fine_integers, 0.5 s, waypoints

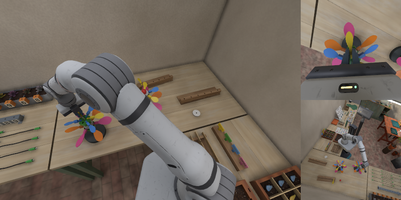R 273 604 193, 3 5 -100, 84 -54 0, 8. Base. Head 11 53. Camera -4 165 801, 59 12 -80, 20 -98 0
27310,60443,19288,-27350,-14906,-735,790,0,0,0,1994,9304

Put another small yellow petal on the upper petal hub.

27319,60454,19119,-27345,-14905,-743,1990,17,2,2,1994,9304
